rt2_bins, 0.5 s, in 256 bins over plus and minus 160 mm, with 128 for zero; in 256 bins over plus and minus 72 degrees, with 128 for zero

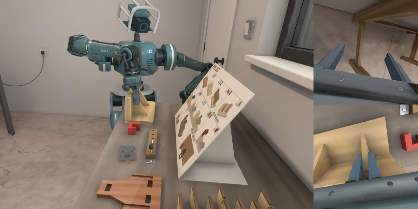R 548 -87 924, 4 16 -99, 95 -30 0, 11. L 300 322 639, 49 10 -86, 83 -36 43, 88. Base. Camera 1361 -238 1240, -89 26 -37, 27 96 5

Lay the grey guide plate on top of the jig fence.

0 128 128 130 128 128 128 185 128 128 128 128 128 128 50 128 128 128
